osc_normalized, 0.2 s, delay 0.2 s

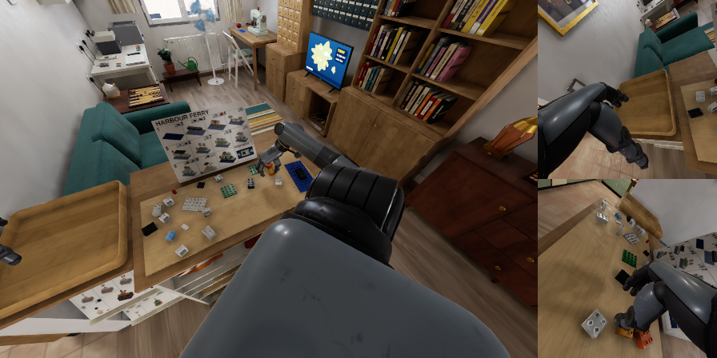R 388 -538 74, -1 -1 -100, 71 71 -1, 46, tips 17 16 124, 26 78 124, 6 78 124, -13 40 67. L 597 107 362, 0 0 -100, -100 0 0, 96, tips 17 13 122, 29 -106 123, 6 -107 125, -18 -107 121. Base. Head -58 51. Camera 91 -65 707, 34 -53 -78, -85 -53 0

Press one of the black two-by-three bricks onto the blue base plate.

[0.116, 0.149, -0.013, 0.006, -0.003, -0.052, 0.04, 0.000, 0.000, 0.000, 0.000, 0.000, 0.000, 0.000, 0.000, 0.000, 0.000, 0.000, 0.000, 0.000, 0.000, 0.000, 0.000, 0.000, 0.000, -1.00, 0.000, 0.000, 0.000, 0.000, 0.000, 0.000, 0.000, 0.000, 0.000, 0.000, 0.000, 0.000, 0.000, 0.000, 0.000, 0.000, 0.000]
